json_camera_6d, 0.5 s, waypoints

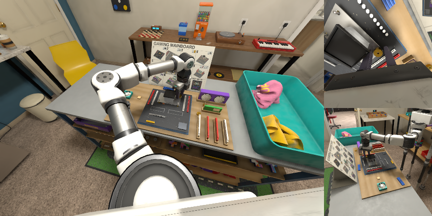R 113 -82 692, 0 63 78, 70 -55 45, 34. Base. Camera 1370, 0 -63 -77
{"arm": {"position": [0.113, -0.082, 0.692], "rotation": [-0.716, -0.544, 0.438, 0.698, -0.554, 0.453], "gripper": 0.034}, "base": [0.000, 0.000, 0.000]}

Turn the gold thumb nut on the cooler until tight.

{"arm": {"position": [0.114, -0.081, 0.692], "rotation": [-0.973, 0.176, -0.151, -0.232, -0.753, 0.616], "gripper": 0.029}, "base": [0.000, 0.000, 0.000]}
